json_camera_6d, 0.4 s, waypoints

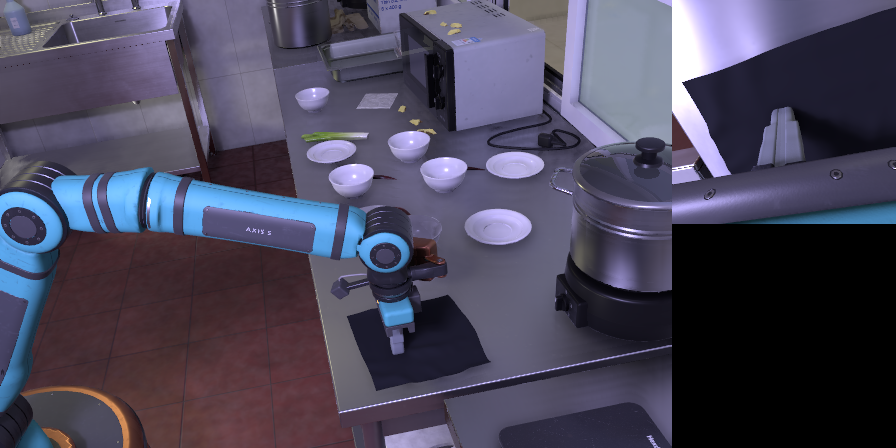R 107 212 1134, 13 84 52, -15 -51 85, 0. Camera 800, -13 -84 -52
{"arm": {"position": [0.107, 0.212, 1.134], "rotation": [-0.981, 0.187, -0.056, -0.145, -0.508, 0.849], "gripper": 0.000}}

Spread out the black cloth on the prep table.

{"arm": {"position": [0.105, 0.197, 1.125], "rotation": [-0.982, 0.184, -0.053, -0.141, -0.507, 0.850], "gripper": 0.000}}
